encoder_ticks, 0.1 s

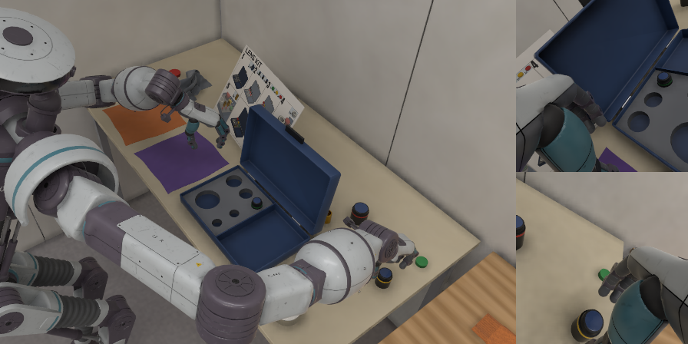R joints -26 100 35 87 84 -35 21, 709 -694 86, -1 1 -100, 98 -18 -1, 70, tips 22 13 154, 30 103 155, 6 104 155. L joints 80 31 -55 132 42 -96 45, 571 -29 159, 0 0 -100, -86 51 0, 61, tips 22 -18 153, 30 -99 155, 6 -98 154. Torso joints 420. Base. Camera -86 -1047 1263, 46 53 -72, 77 -64 2
1754,3181,2442,3037,3008,1650,2290,70,22,13,154,30,103,155,6,104,155,2954,2401,1427,3553,2521,959,2563,61,22,-18,153,30,-99,155,6,-98,154,420,0,0,2048

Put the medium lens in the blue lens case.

1744,3189,2438,3034,3008,1663,2296,70,22,13,153,30,103,155,6,103,154,2943,2464,1464,3565,2557,984,2543,61,22,-18,153,30,-99,155,6,-99,154,420,0,0,2048
